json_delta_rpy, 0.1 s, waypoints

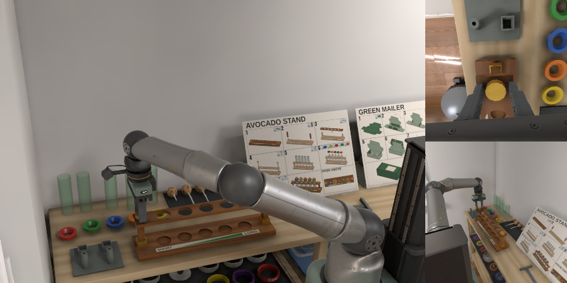R 542 -338 137, 0 0 -100, 3 -100 0, 38. Base. Camera 764 865 985, -30 -84 -45, -95 33 3

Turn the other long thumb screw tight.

{"arm": {"position": {"x": 0.7, "y": 0.4, "z": 0.6}, "rotation": {"roll": -0.1, "pitch": 0.0, "yaw": 48.0}}, "base": {"forward": -0.5, "left": 0.0, "turn_left": 0.0}}
